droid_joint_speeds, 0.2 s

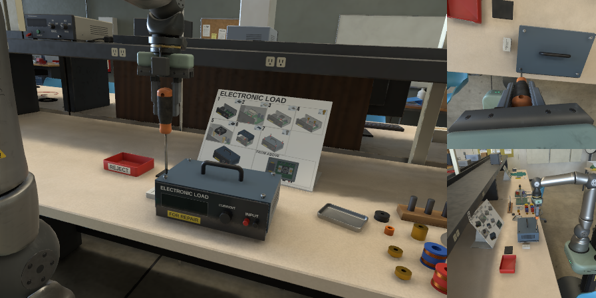R joints 2 -7 -5 104 -1 83 -17, 391 -47 266, 1 0 -100, 17 -99 0, 31. Torso joints 443. Base. Camera -194 -362 388, 91 28 -30, 31 -95 6

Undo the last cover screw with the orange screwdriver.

[0.17, 0.00, 0.14, 0.01, 0.00, -0.01, 2.17, 0.80, 0.000, 0.000, 0.000, 0.00]
